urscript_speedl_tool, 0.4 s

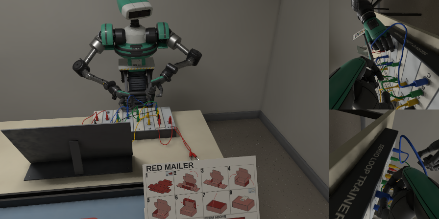R -224 847 1548, 13 46 -88, 99 -2 13, 1, tips 16 34 106, 18 56 108, 6 45 63, -10 43 56, -22 42 51. L -64 771 1569, -4 65 -76, 100 0 -4, 14, tips 17 -27 106, 17 -68 107, 7 -43 74, -10 -41 66, -21 -39 60. Base. Camera 924, 0 48 88, 100 0 0

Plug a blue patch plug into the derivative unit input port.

speedl(in_tool([-0.011, 0.000, -0.006, 0.00, 0.00, 0.00]), a=5) # right
rq_move(255) # right
set_thumb([0.000, 0.000, 0.000]) # right
set_index([0.000, 0.000, 0.000]) # right
set_middle([0.000, 0.000, 0.000]) # right
set_ring([0.000, 0.000, 0.000]) # right
set_little([0.000, 0.000, 0.000]) # right
speedl(in_tool([0.000, 0.000, 0.000, 0.00, 0.00, 0.00]), a=5) # left
rq_move(217) # left
set_thumb([0.000, 0.000, 0.000]) # left
set_index([0.000, 0.000, 0.000]) # left
set_middle([0.000, 0.000, 0.000]) # left
set_ring([0.000, 0.000, 0.000]) # left
set_little([0.000, 0.000, 0.000]) # left
set_base([0.000, 0.000, 0.000])
